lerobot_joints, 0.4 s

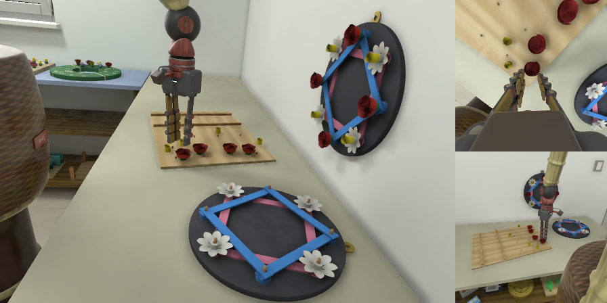R joints -7 23 39 97 -2 20 -43, 523 57 863, 0 -1 -100, 78 -62 1, 31. Torso joints 313. Base. Camera 513 -656 1161, 18 89 -42, 98 -15 10
{"j1.pos": -7.0, "j2.pos": 23.4, "j3.pos": 39.3, "j4.pos": 96.9, "j5.pos": -2.1, "j6.pos": 20.0, "j7.pos": -42.7, "grip.pos": 23, "t1.pos": 313.1, "forward.pos": 0.0, "left.pos": 0.0, "turn_left.pos": 0.0}

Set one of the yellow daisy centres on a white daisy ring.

{"j1.pos": -13.9, "j2.pos": 22.7, "j3.pos": 41.2, "j4.pos": 99.0, "j5.pos": -0.8, "j6.pos": 16.8, "j7.pos": -36.9, "grip.pos": 23, "t1.pos": 313.1, "forward.pos": -0.1, "left.pos": 0.0, "turn_left.pos": 0.0}
